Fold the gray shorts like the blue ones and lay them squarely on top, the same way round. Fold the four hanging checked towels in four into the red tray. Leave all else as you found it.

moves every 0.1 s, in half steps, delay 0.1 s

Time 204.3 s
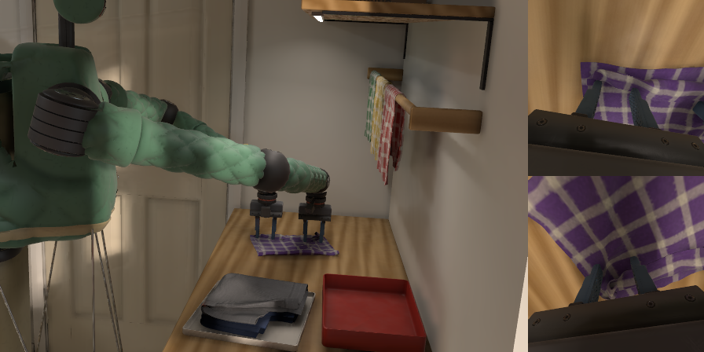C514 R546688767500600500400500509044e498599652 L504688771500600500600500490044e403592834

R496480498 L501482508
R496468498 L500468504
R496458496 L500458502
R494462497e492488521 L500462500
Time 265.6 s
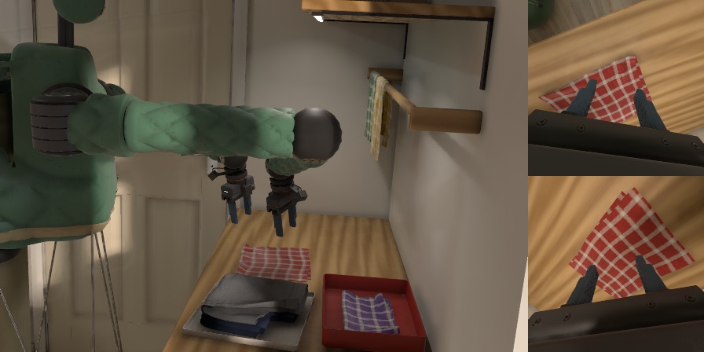C514 R519658704513598516442520421058e519561576 L484659730513598515558480579059e410601829

R531502515488468505503 L512502475488468505503
R528502518490468505500 L514504473490468505500
R527504516490470505500 L516506473490468505500
R525506516488470503500 L515506469488470505500
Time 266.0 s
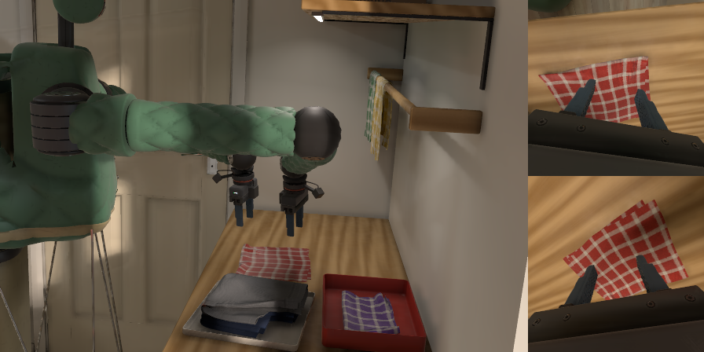C514 R526660707506599510461512408061e520561582 L487660725507599510539488591062e415605826

R524510518488470503504e499510552 L515508469488470505504
R522510518490470505500e500514548 L516510471490472503500
R522508518492472505500e500516546 L516510473492474503500
R515508511494480503500 L512508479494478503500
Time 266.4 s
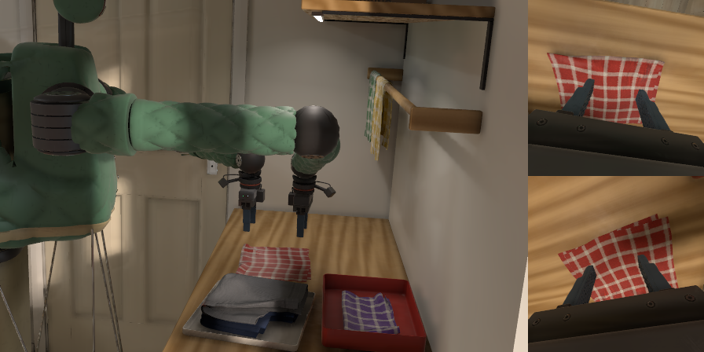C514 R531662711501600503482503402066e520562590 L491662719502600503519497598066e419610822

R509504507496486500500 L509504483494486503500
R504502502498492500500 L503500490496492502500
hold
R498496498
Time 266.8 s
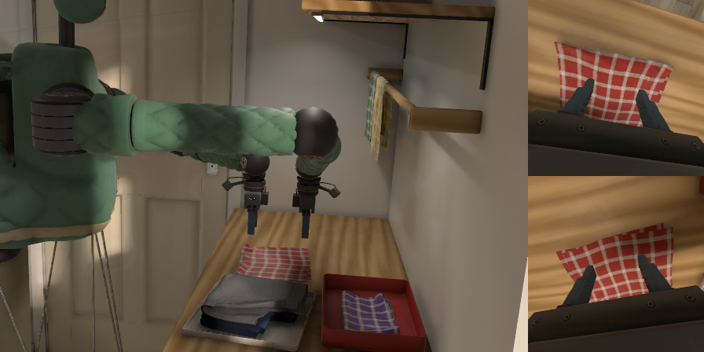C514 R534664713500600500491500400065e520563595 L492664717500600500509500600066e421613820

L498498498
hold
hold
R498510500 L496508496
R496524502 L494522497
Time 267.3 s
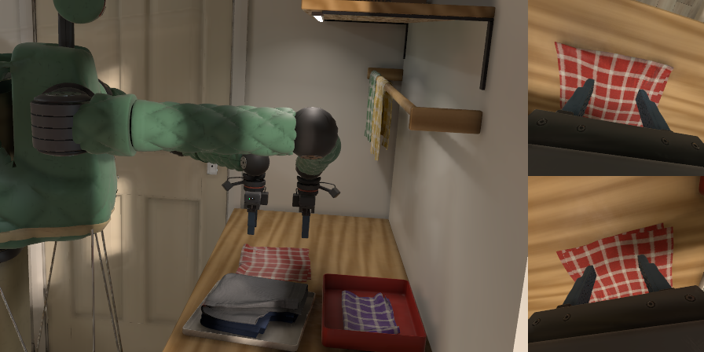C514 R533663713500600500491500400065e520563595 L492664717500600500509500600066e421613820

R496538504500498500500 L492538497500498498500
R497546508500496500500 L492548497500496498500
R497554508500494500500e497542530 L490554497502494500500e494520495
R497552506 L492552499
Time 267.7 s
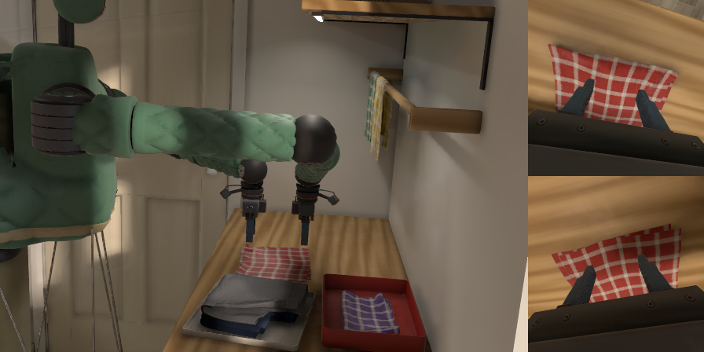C514 R533671715499600500493500400065e520569597 L491671716500600500508500600066e418616819

R498544502500496498500 L494546499500496500500
R496538500 L496538496
R498530500 L498530496500498500500
R498528498 L498528498
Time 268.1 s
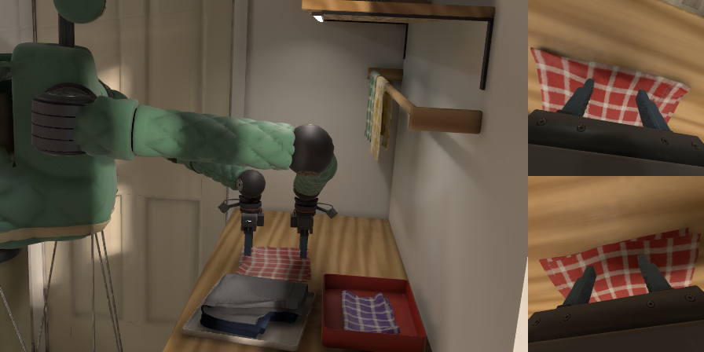C514 R533682716500600500496500400065e519575601 L490682716500600500505500600066e417619818

R498526498500498500500 L498526498
R500522498 L498522498
R500516498e495520514 L498516498
R498510498e497516514 L498510498
